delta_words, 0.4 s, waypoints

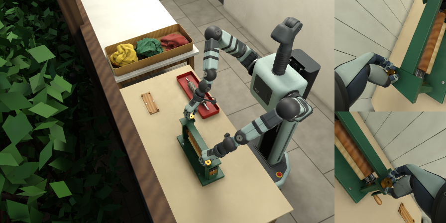R 29 1278 969, -1 100 0, -83 -1 -56, 22, tips 6 26 103, 19 60 105, 4 61 105, -11 56 102. L 92 1280 681, 1 100 0, 100 -1 -5, 15, tips 14 -25 103, 19 -48 104, 3 -56 105, -11 -51 102. Base. Camera 1487, -7 78 62, 100 9 0

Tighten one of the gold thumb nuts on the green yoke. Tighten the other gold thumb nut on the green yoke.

R left 1 cw 9 close 14t514532484i498480493m500488496r500500500 L near 5 tipaway 0 close 14t492474488i499508496m501515493r501507497 B500500500
